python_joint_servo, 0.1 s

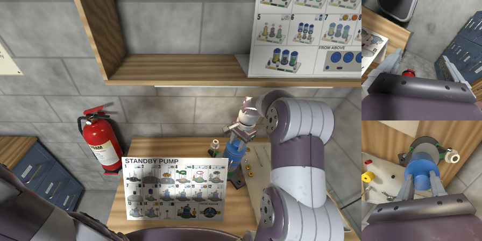R joints 8 19 24 86 0 51 49, 476 -248 223, 0 1 -100, 85 53 1, 39. L joints 69 -10 22 136 0 32 -52, 137 386 216, 0 -1 -100, -30 95 -1, 94. Torso joints 804. Base. Camera 26 1 804, 72 1 -69, 1 -100 0
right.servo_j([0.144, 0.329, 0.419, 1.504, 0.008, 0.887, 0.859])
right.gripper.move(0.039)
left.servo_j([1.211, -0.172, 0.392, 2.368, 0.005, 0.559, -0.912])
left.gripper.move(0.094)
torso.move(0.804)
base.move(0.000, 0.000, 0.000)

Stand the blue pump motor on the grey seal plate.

right.servo_j([0.106, 0.354, 0.404, 1.470, 0.010, 0.905, 0.894])
right.gripper.move(0.000)
left.servo_j([1.215, -0.171, 0.393, 2.368, 0.006, 0.558, -0.917])
